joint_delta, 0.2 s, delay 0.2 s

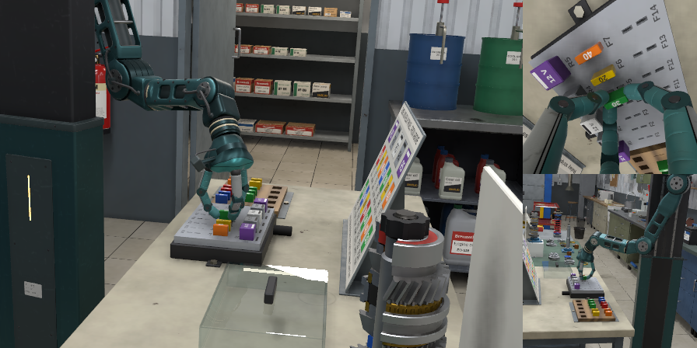R joints 110 16 81 -18 -59 -146, -97 -431 75, 3 -7 -100, 74 67 -2, 17, tips 0 -10 152, 24 14 151, -10 6 153. Torso joints 812. Base. Camera -1278 -896 480, 92 31 -25, 33 -94 5

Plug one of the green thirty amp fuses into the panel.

R506496482506531505485t499521487i478488489m526480478 B500500500
